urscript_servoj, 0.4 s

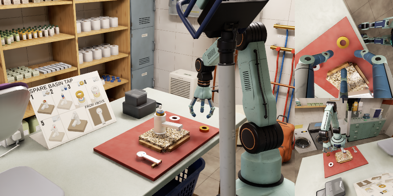R joints 9 6 114 2 51 -148, 389 -58 119, -1 0 -100, -74 67 1, 61, tips 0 -38 146, 33 19 146, -33 19 146. Torso joints 245. Base. Camera -744 886 773, 81 -45 -37, -48 -87 1
servoj([0.1501, 0.1065, 1.9875, 0.0332, 0.8955, -2.5770])
rq_move(146)
set_thumb([0.000, -0.038, 0.146])
set_index([0.033, 0.019, 0.146])
set_middle([-0.033, 0.019, 0.146])
set_torso([0.245])
set_base([0.000, 0.000, 0.0000])

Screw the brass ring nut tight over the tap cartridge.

servoj([0.1991, 0.1765, 2.0420, 0.0424, 0.7702, -2.7466])
rq_move(145)
set_index([0.034, 0.019, 0.146])
set_middle([-0.034, 0.020, 0.146])
set_base([0.000, 0.000, 0.0001])
